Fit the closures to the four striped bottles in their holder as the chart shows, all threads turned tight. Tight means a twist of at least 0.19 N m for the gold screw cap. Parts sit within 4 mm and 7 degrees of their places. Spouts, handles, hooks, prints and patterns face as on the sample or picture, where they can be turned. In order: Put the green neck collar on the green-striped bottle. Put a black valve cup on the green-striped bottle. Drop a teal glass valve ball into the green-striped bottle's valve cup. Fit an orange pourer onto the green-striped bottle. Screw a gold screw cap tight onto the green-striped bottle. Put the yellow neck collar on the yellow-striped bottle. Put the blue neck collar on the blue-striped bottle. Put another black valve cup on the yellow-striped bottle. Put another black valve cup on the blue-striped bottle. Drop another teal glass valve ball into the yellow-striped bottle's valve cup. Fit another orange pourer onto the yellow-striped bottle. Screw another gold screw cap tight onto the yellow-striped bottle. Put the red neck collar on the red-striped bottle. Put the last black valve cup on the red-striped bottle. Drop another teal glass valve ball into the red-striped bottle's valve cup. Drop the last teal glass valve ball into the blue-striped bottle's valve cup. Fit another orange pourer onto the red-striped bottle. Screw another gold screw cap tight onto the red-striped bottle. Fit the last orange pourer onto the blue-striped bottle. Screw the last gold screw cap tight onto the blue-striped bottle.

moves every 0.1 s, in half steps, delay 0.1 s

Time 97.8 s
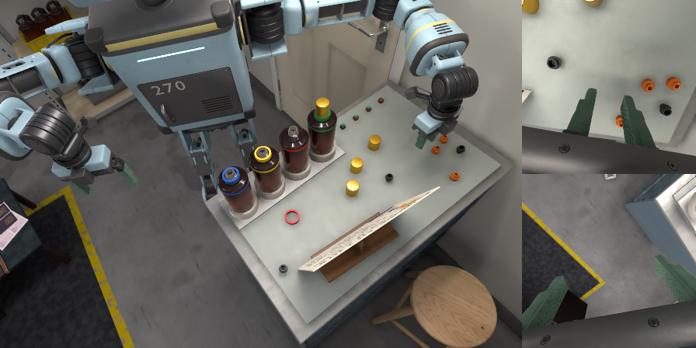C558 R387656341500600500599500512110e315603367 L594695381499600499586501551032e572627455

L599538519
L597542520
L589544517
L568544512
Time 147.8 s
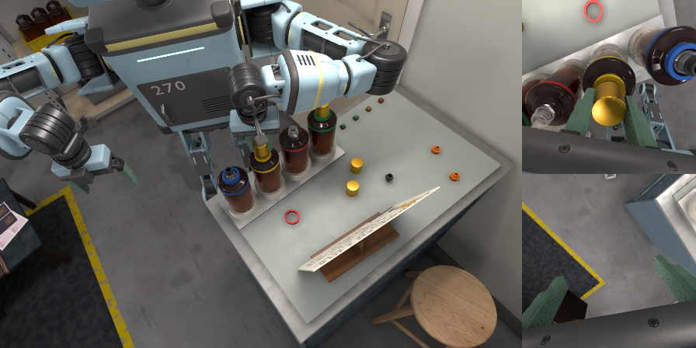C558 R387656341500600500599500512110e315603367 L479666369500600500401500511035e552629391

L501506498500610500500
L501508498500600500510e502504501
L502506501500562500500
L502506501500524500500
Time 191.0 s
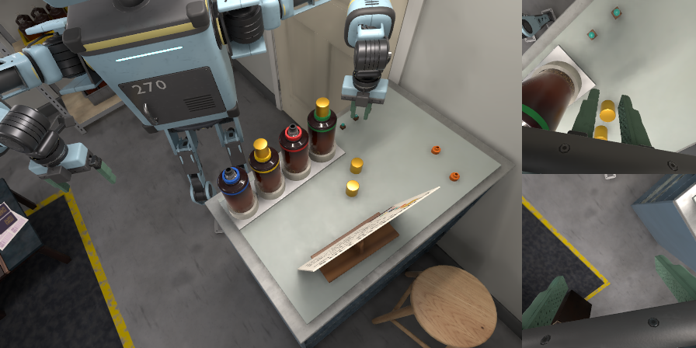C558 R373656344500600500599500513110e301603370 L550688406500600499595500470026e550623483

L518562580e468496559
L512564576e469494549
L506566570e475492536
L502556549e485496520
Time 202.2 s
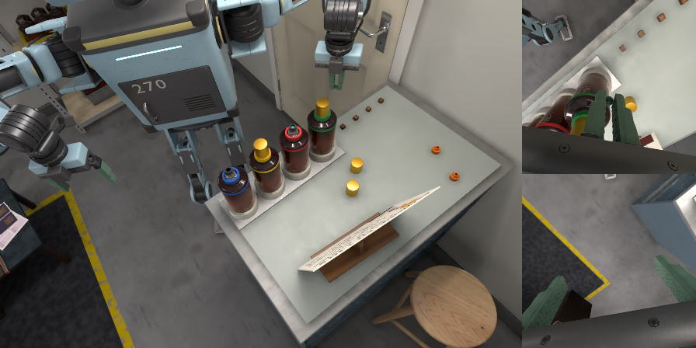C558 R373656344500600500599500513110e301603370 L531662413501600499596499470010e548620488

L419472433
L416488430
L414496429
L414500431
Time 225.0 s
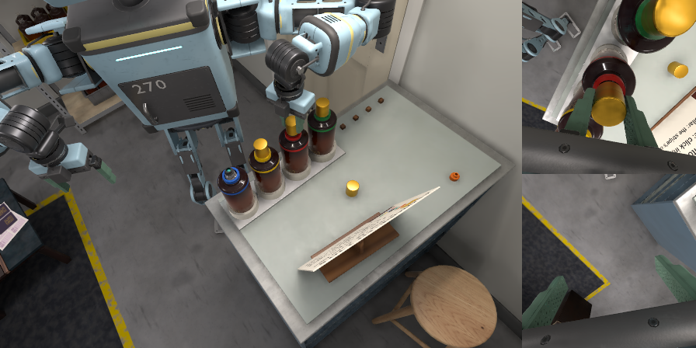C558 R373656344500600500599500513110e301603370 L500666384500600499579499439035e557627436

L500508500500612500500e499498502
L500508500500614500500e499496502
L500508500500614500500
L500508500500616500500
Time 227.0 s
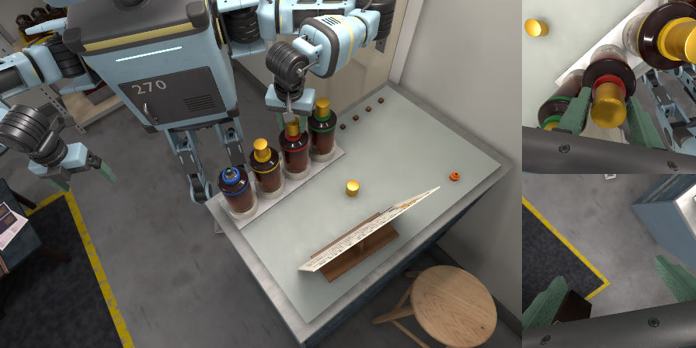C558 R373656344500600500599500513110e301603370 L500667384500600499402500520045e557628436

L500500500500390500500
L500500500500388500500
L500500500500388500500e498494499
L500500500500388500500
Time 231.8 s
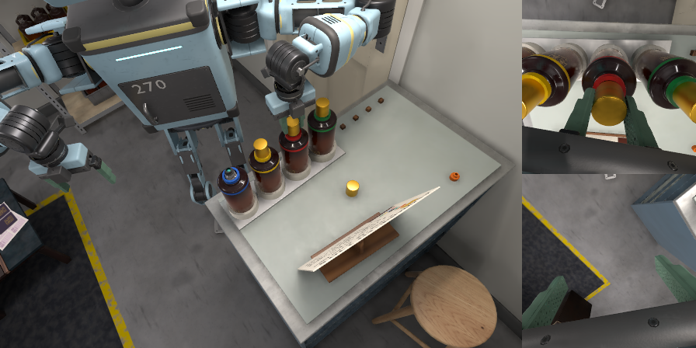C558 R373656344500600500599500513110e301603370 L500667384500600499592500539036e557627436

L500506500500612500500
L502506501500612500500
L502506501500612500500
L502506501500614500500
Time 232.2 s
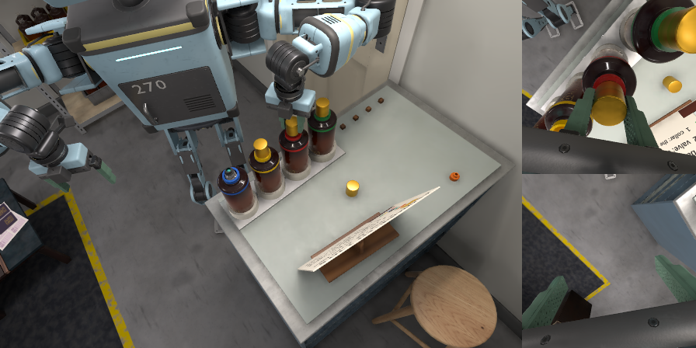C558 R373656344500600500599500513110e301603370 L500667384500600499586500449036e557627436

L502506501500612500500
L502506501500614500500
L502506501500614500500
L502506501500612500500e499496502
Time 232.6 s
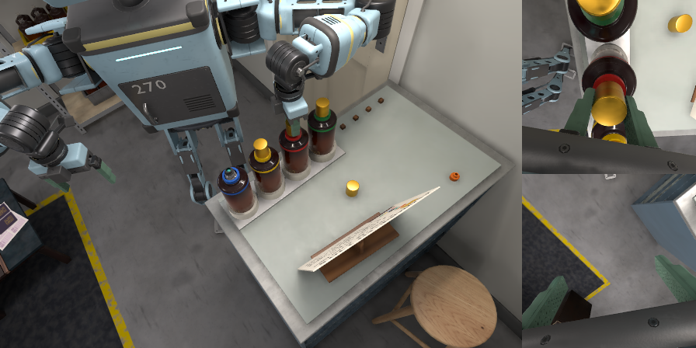C558 R373656344500600500599500513110e301603370 L500667384500600499520499402036e557627436

L502506501500612500500
L502506501500614500500
L503506499500614500500
L503506499500614500500
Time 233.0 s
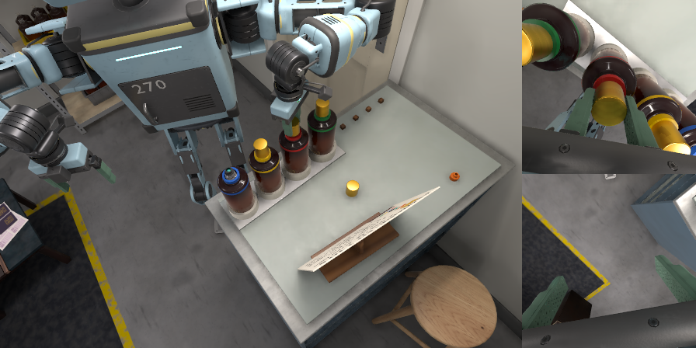C558 R373656344500600500599500513110e301603370 L500667384500600499449499414036e557627436

L501506498500612500500
L500506500500614500500
L500506500500612500500e503496505
L501506498500604500500
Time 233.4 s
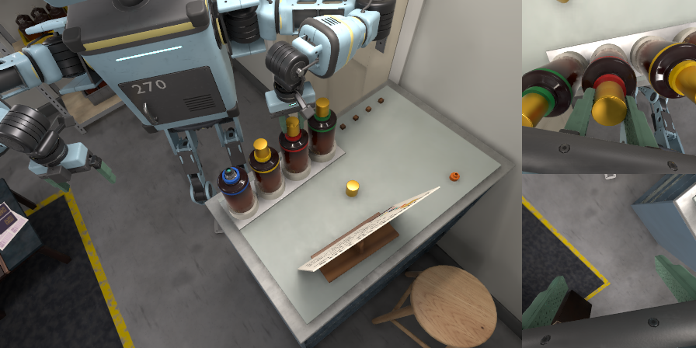C558 R373656344500600500599500513110e301603370 L500667384500600500400500490036e556628436

L501506498500590500510
L500506500500554500509
hold
hold
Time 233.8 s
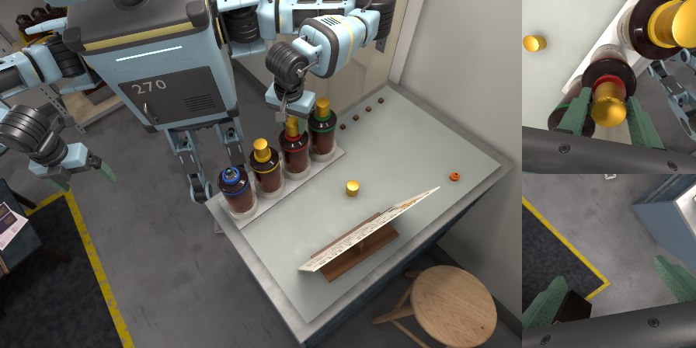C558 R373656344500600501599500513110e301603370 L500668384500600500413500549046e556627436

L500500500500492500500
L500500500500454500500
L501500498500412500500
L501500498500392500500
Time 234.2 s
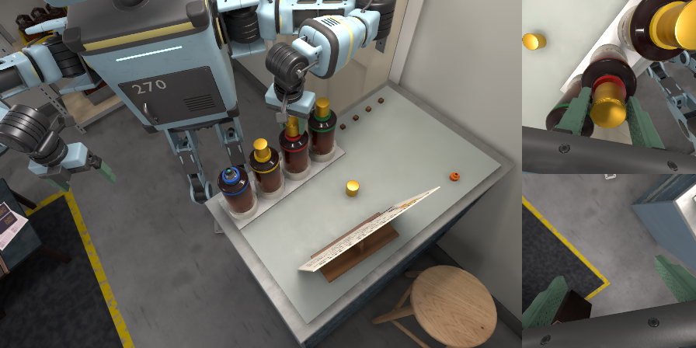C558 R373656344500600500599500513110e301603370 L500668384500600499408500538045e556627436

L500500500500390500500
L499500502500388500500
L500500500500386500500
L500500500500390500500e501496503
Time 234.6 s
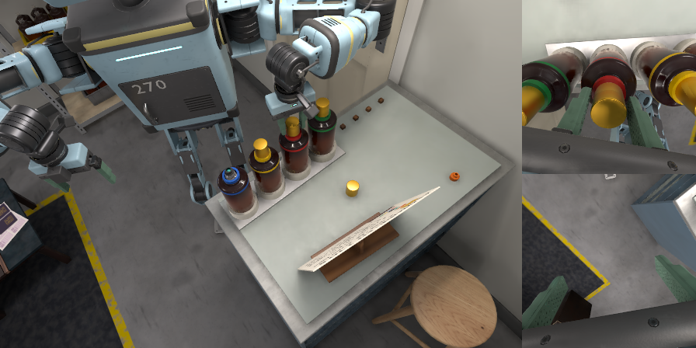C558 R373656344500600500599500513110e301603370 L500668384500600499409500458045e556628436

L500500500500388500500
L500498500500388500500
L500498500500390500500
L500500500500388500500
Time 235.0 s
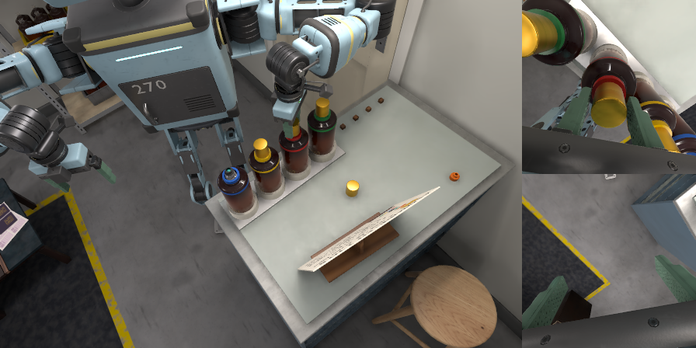C558 R373656344500600500599500513110e301603370 L500668384500600499470499405045e557627436

L500500500500388500500
L500500500500388500500e500494500
L500500500500388500500
L500500500500388500500
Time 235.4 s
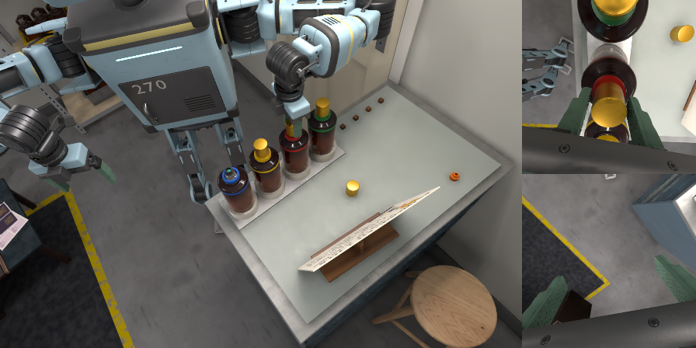C558 R373656344500600500599500513110e301603370 L500668384500600499551499414045e557627436

L500498500502390501500
L500500500502388501500
L500500500500386500500
L500500500500388500500
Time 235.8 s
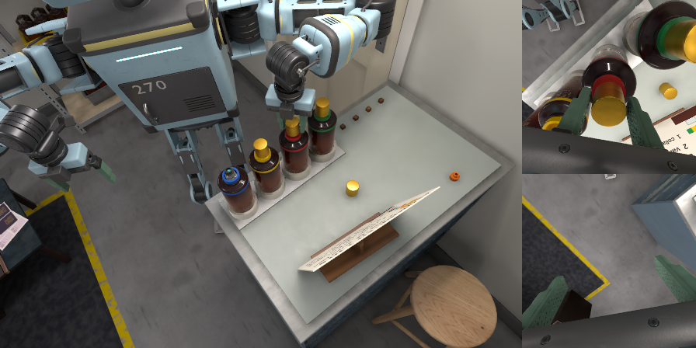C558 R373656344500600500599500513110e301603369 L500667384500600499595500469045e557627436

L500500500500390500500e499492502
L500500500500388500500
L500498500500388500500
L500500500500388500500
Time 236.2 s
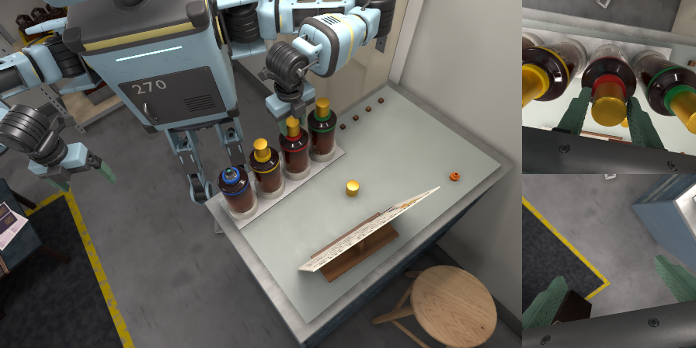C558 R373656344500600500599500513110e301603370 L500667384500600499581500559045e557626436

L500500500500390500500
L500500500500388500500
L500500500500394500500
L500500500500428500500
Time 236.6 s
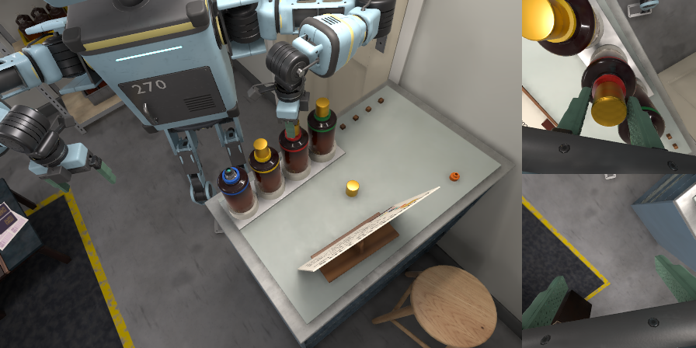C558 R373656344500600500599500513110e301603370 L500667384500600500511500599045e557626436

L500500500500464500500
L500500500500488500500
hold
hold
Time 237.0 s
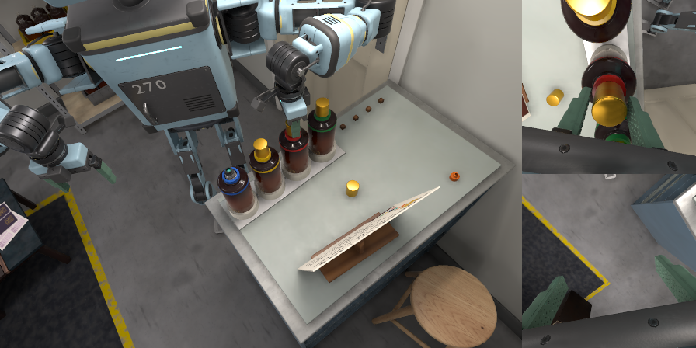C558 R373656344500600500599500513110e301603370 L500667384500600500476500597045e557626436

L500500500500500500460
L500500500500500500460
L500500500500500500464
hold
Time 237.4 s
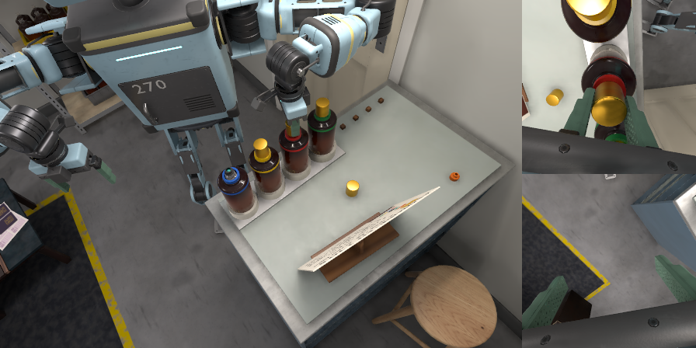C558 R373656344500600500599500513110e301603370 L500667384500600500476500597036e557626436

hold
hold
L500502500500516500500
L500506500500536500500
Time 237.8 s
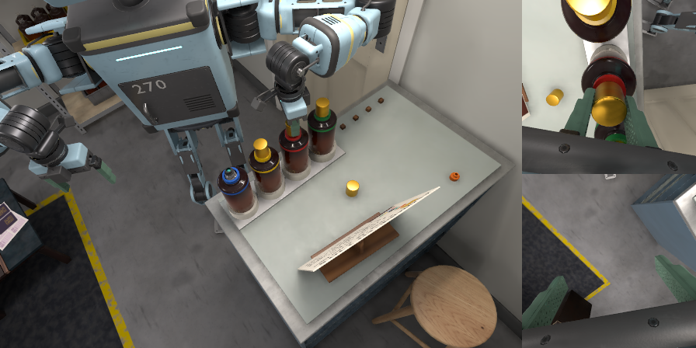C558 R373656344500600500599500513110e301603370 L500667384500600500476500597035e557626436

L500506500500568500500
L500506500500596500500e501496503
L500506500500610500500
L500506500500614500500
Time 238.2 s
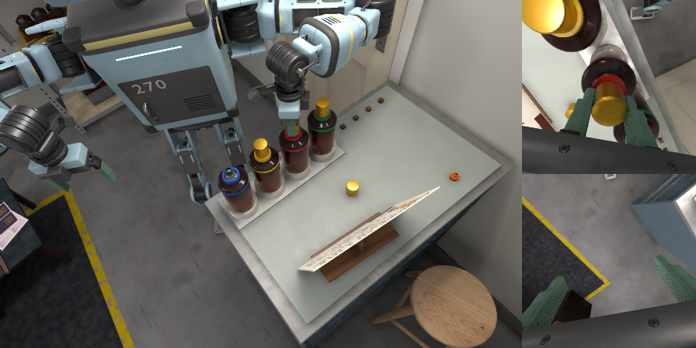C558 R373656344500600500599500513110e301603370 L500667384500600499522501598035e557626436

L500506500500616500500
L500506500500614500500
L500506500500612500500
L500506500500614500500
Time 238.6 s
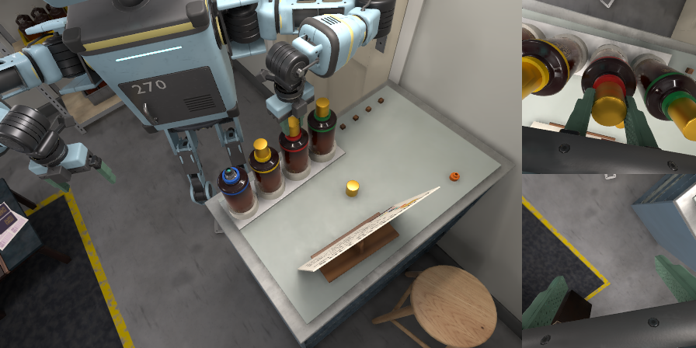C558 R373656344500600500599500513110e301603370 L500667384500600499582500558035e557627436

L500506500500614500500
L500506500500614500500e499494502
L500506500500616500500
L500506500500614500500
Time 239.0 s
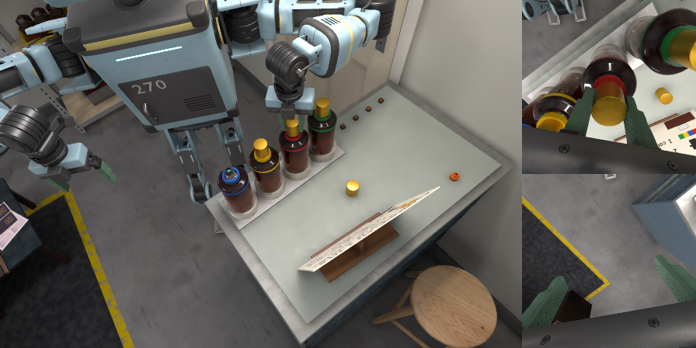C558 R373656344500600500599500513110e301603370 L500668384500600499595499468035e557627436

L500506500500614500500
L500506500500612500500
L500506500500612500500
L500506500500614500500
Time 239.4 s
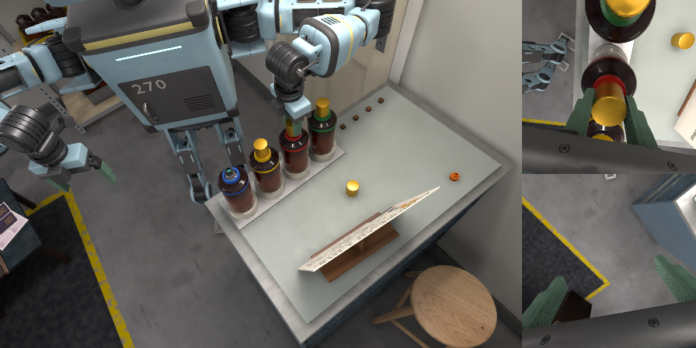C558 R373656344500600500599500513110e301603370 L500668384500600499540499408035e557627436

L500506500500612500500
L500506500500612500500
L500506500500614500500
L500506500500614500500e498494499
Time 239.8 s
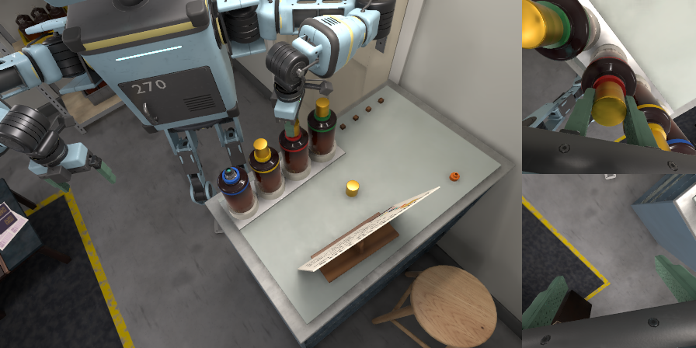C558 R373656344500600500599500513110e301603370 L500668384500600499459499409035e557627436

L500506500500614500500
L500506500500614500500
L500506500500612500500
L500506500500612500500
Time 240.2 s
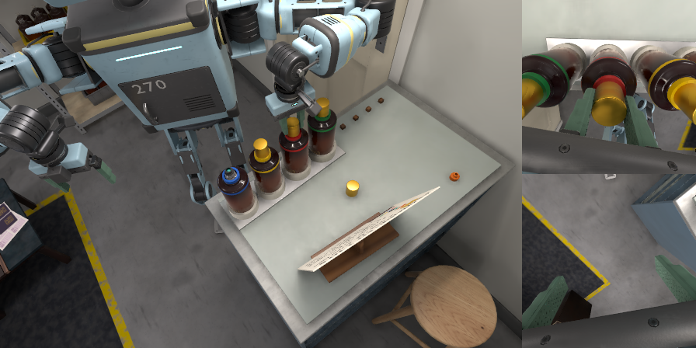C558 R373656344500600500599500513110e301603370 L500668384500600499405500469035e557627436

L500506500500604500500
L500506500500590500510
L500506500500556500509
hold
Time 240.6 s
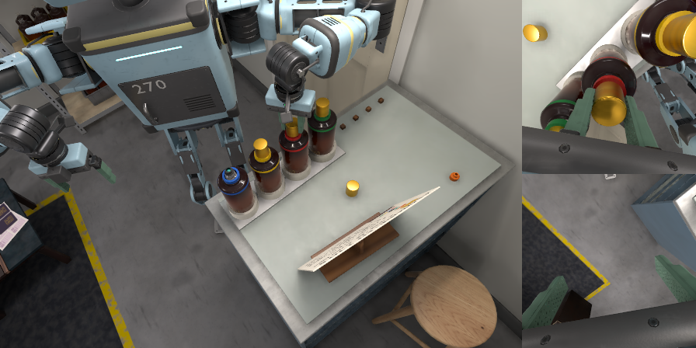C558 R373656344500600500599500513110e301603370 L500668384500600499409500542040e557628436

hold
L500500500500492500500
L500500500500454500500
L501500498500412500500
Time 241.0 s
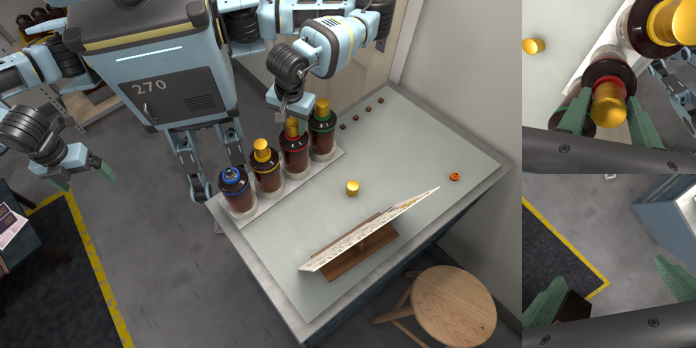C558 R373656344500600500599500513110e301603370 L500669384500600499413500549044e557628436

L500500500500392500500
L500498500500388500500e500494500
L500498500500388500500
L500500500500388500500
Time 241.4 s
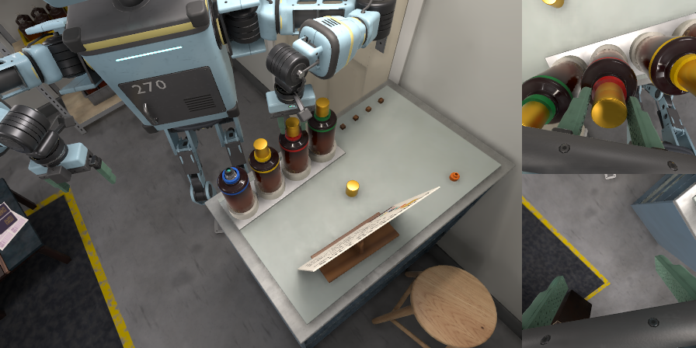C558 R373656344500600500599500513110e301603370 L500669384500600499402500478044e557627436

L500500500500388500500
L500500500500388500500
L500500500500388500500
L500500500502388501500
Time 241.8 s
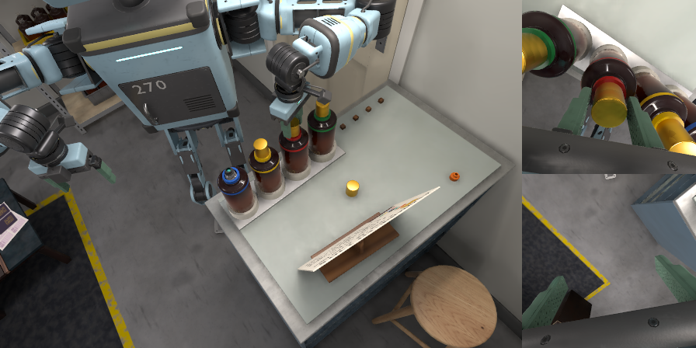C558 R373656344500600500599500513110e301603370 L500668384500600499451499413044e557627436

L500500500502388501500e500494500
L500500500500388500500
L500498500500388500500
L500500500500388500500
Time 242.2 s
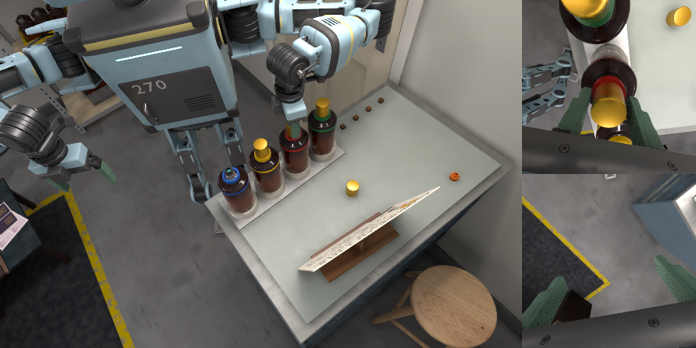C558 R373656344500600500599500513110e301603370 L500668384500600499531499405044e557627436

L500500500500388500500
L500500500500388500500
L500500500500390500500
L500498500500388500500
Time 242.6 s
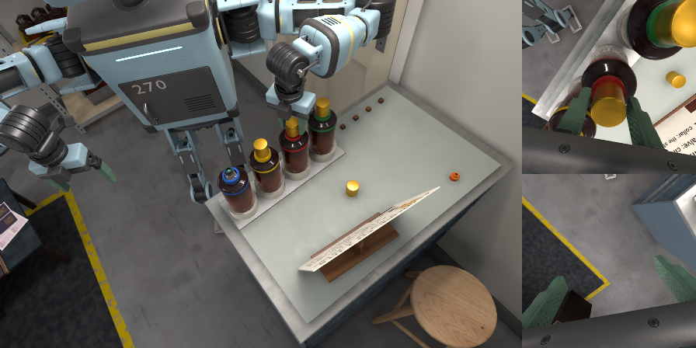C558 R373656344500600500599500513110e301603370 L500668384500600499591500459044e557627436

L500498500500388500500e500492500
L500500500500388500500
L500500500500386500500
L500500500502392501500
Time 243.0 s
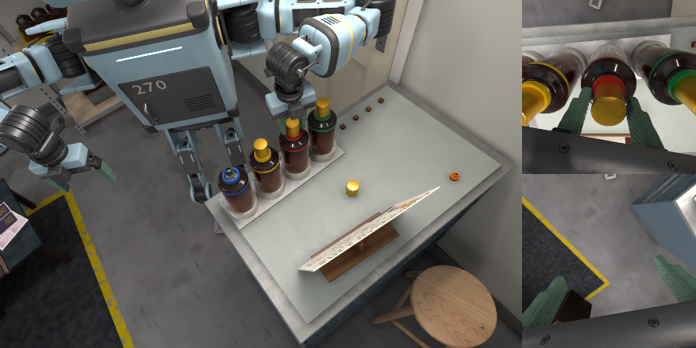C558 R373656344500600500599500513110e301603369 L500668384500600499592500540044e557626436

L500500500500426500500
L500500500500462500500
hold
L500500500500496500500
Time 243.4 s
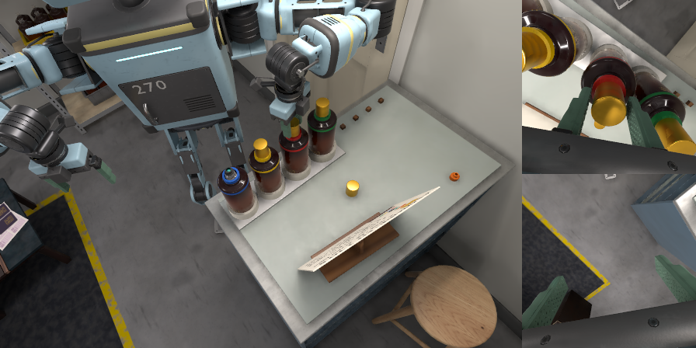C558 R373656344500600500599500513110e301603369 L500668384500600499556500583044e557626436

hold
L500500500500500500460
L500500500500502500460
L500500500500500500463
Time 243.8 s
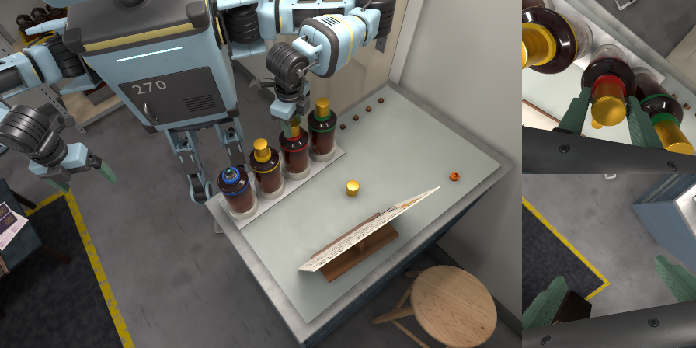C558 R373656344500600500599500513110e301603369 L500668384500600500554500584038e557626436

L500500500500500500500
hold
hold
L500508500500506500500
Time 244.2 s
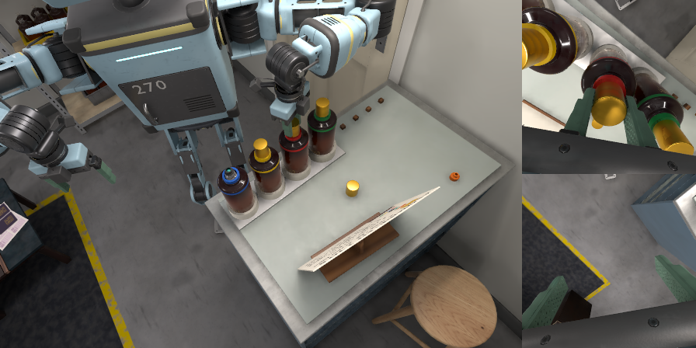C558 R373656344500600500599500513110e301603369 L500668384500600500554500584036e557626436

L500514500500518500500
L500516500500554500500
L500516500500592500500
L500516500500610500500
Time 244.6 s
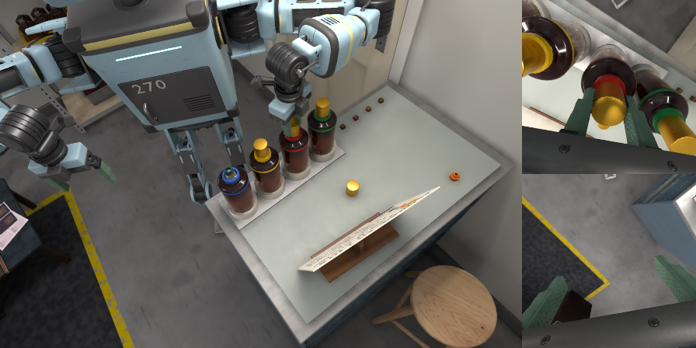C558 R373656344500600500599500513110e301603370 L500668384500600499569500573036e557627436

L500516500500612500500
L500516500500614500500e501498504
L500516500502614501500
L500516500502614501500
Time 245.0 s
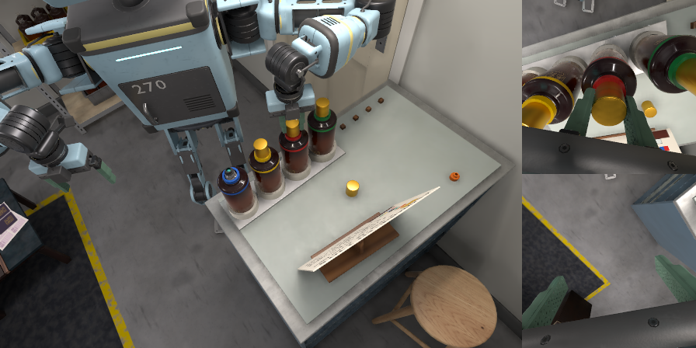C558 R373656344500600500599500513110e301603369 L500668384501600499600499499036e557627436

L500516500500610500500
L501500498500486500500
hold
hold
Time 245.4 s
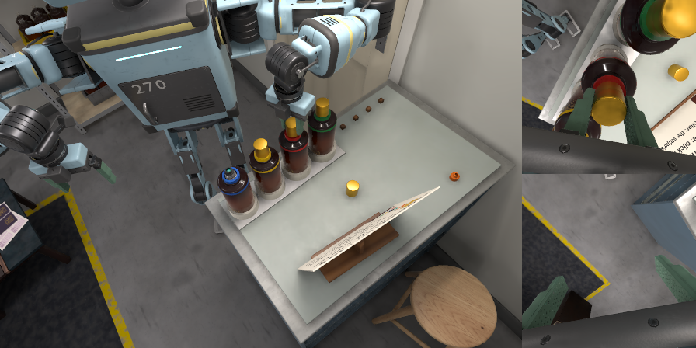C558 R373656344500600501599500513110e301603369 L500668384500600499587499451036e556627436

R500500500
hold
L503502499
L503510499
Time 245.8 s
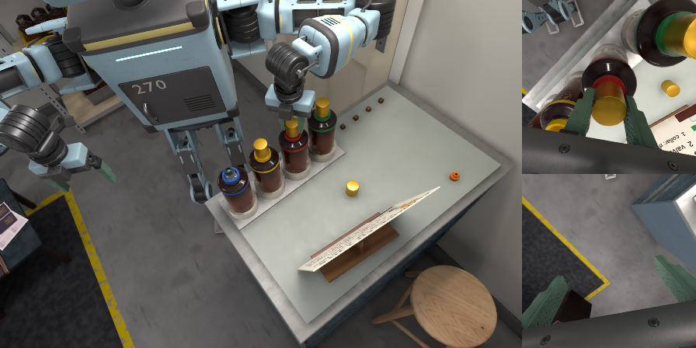C558 R373656344500600500599500513110e301603370 L500668384500600499593500464036e556627436

L502518501500500500500
L503522499500510500500
L503522499501522498500
L503522499500526500500
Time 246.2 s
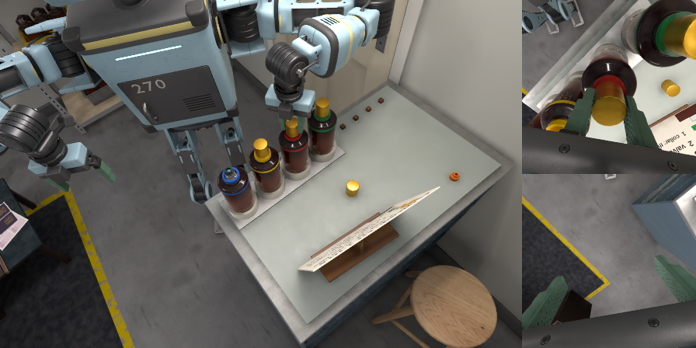C558 R373656344500600500599500513110e301603370 L500668384500600499593500463036e557627436

L503522499500522500500
hold
hold
hold
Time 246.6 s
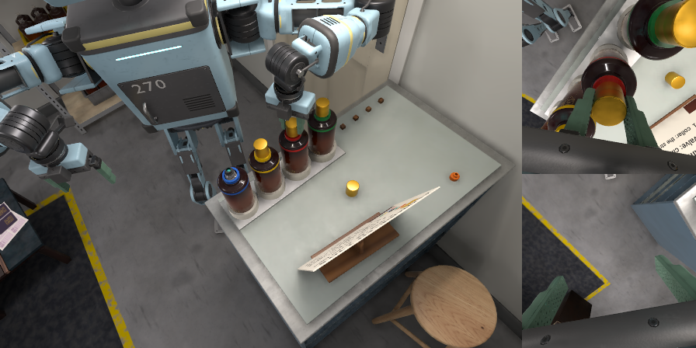C558 R373656344500600500599500513110e301603369 L500668384500600499588499452036e557627436

L503512499
L503504499500506500512
L503502499
hold
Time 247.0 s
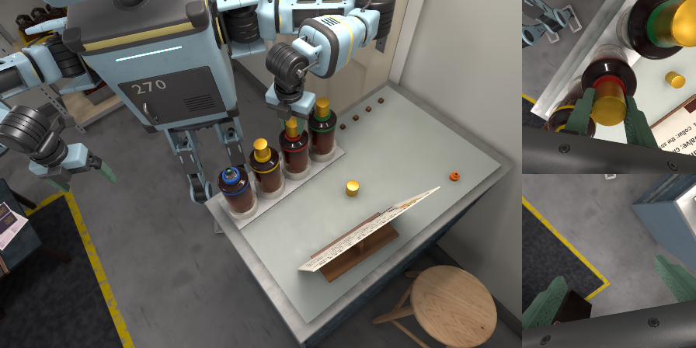C558 R373656344500600501599500513110e301603369 L500668384500600499587500451036e557627436

hold
L497498501500500500500
L497488501
L500476500
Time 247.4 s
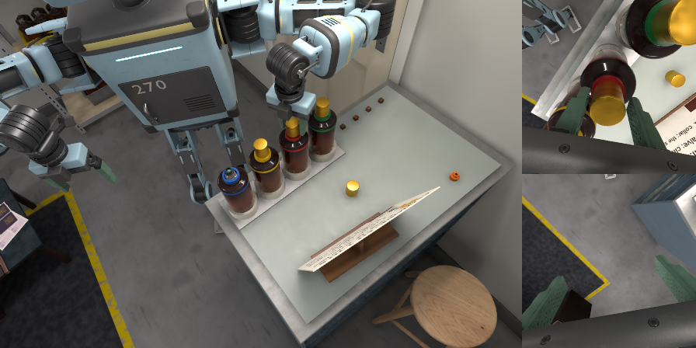C558 R373656344500600500599500513110e301603370 L501668384500600499587499450048e557627436

L501464498
L505456497500498500482
L527460496500492500500
L553472493497486501500
